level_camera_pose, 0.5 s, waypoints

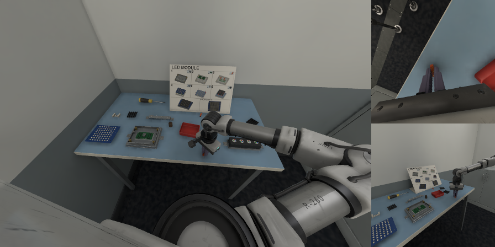R 100 559 328, 0 100 0, -65 0 76, 7. Base. Camera 579, 0 72 69, 100 0 0
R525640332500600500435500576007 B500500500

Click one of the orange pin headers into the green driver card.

R518628334500600500427500568000
